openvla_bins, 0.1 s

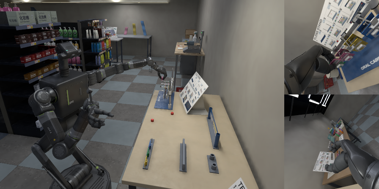R -169 117 924, 88 15 -45, -47 37 -80, 54, tips 15 12 124, 24 81 125, 7 81 125, -10 40 66, -21 40 60. L 201 -162 1910, 15 68 72, -98 -2 22, 6, tips 16 -35 124, 24 -57 125, 6 -56 125, -10 -42 56, -22 -42 51. Base. Camera 827, 1 -92 -40

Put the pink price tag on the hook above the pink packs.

128 128 128 128 128 128 144 128 128 128 128 128 128 128 128 128 128 128 128 128 128 128 128 129 128 128 128 128 0 128 128 128 128 128 128 128 128 128 128 128 128 128 128 128 128 128 128
